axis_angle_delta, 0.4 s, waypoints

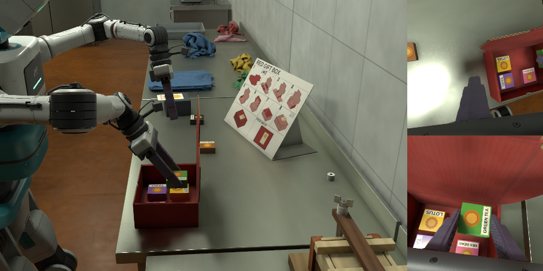R 518 -140 126, 57 -5 -82, -8 -100 1, 57. L 528 130 206, 17 -28 -95, -13 -96 26, 0. Base. Camera 463 -1291 750, 10 91 -40, 99 -12 -1

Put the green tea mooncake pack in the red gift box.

right position: 0.0 0.5 0.0; rotation: 0.95 -0.19 0.26 0.2; gripper: 5.5
left position: 7.2 -1.5 0.6; rotation: -0.71 0.65 -0.27 5.4; gripper: 0.0
base: 0.1 0.0 0.0
